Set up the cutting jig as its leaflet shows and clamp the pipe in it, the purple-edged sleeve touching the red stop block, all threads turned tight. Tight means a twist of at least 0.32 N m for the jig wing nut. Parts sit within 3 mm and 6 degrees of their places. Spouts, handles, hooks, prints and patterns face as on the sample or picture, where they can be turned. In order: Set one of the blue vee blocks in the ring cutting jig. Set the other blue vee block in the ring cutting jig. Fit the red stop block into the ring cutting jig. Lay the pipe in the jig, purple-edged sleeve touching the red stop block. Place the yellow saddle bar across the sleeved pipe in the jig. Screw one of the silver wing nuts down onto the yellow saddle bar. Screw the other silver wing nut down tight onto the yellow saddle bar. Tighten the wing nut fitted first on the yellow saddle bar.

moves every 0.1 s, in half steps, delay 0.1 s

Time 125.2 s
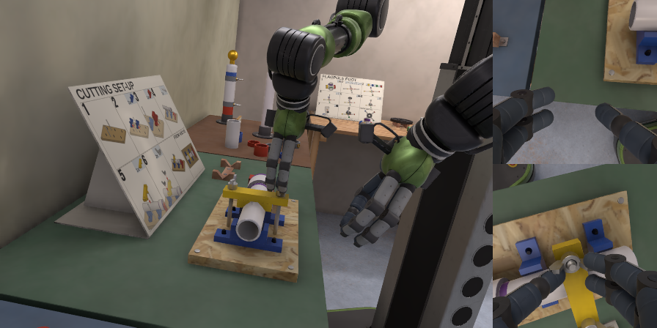C518 R521558406493598483466481408017t500483645i512516646m488516647e564473468 L544556364448585491512517598037t500528645i512473647m488473647e626488416

R506498505499600499500i500499500
R506498505499600499500
R506498505500602500500
R507498504500602500500
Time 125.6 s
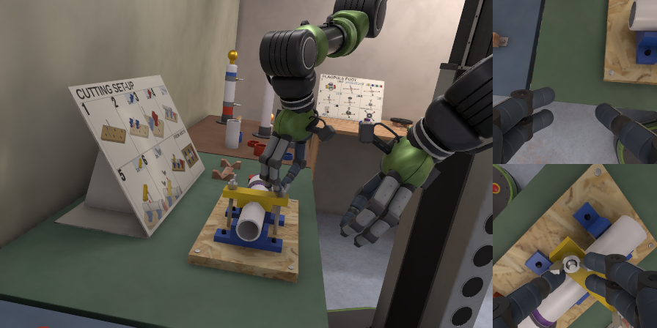C518 R522558406486598488425481437017t500483645i512517647m488516647e563474470 L544556364448585491512517598037t500528645i512473647m488473647e626488416

R507498504500602500500
R507500504499602499500
R507500501499602499500
R507498501497602500500
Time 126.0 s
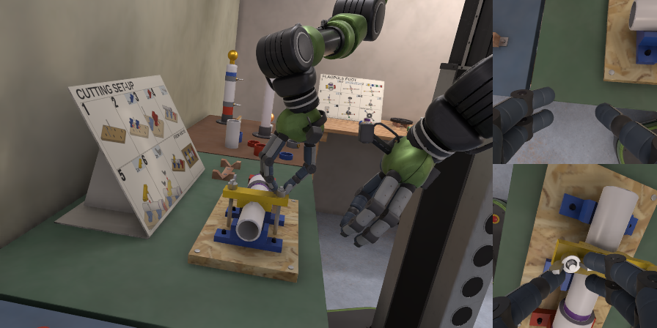C518 R523558407482598497404481481017t500483645i512516647m488516647e564476473 L544556364448585491512517598037t500528645i512473647m488473647e626488416

R507500501499602501500
R506498500499596501500
R506498500499588499500
R504500501499574499500
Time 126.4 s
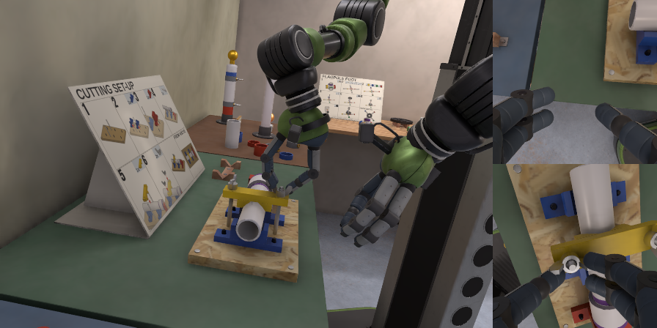C518 R523558406483598507408481535017t500483645i512517647m488516647e566478477 L544556364448585491512517598037t500528645i512473647m488473647e626488416

R504498501497560500500
R503498503499542501500
R503500503
hold
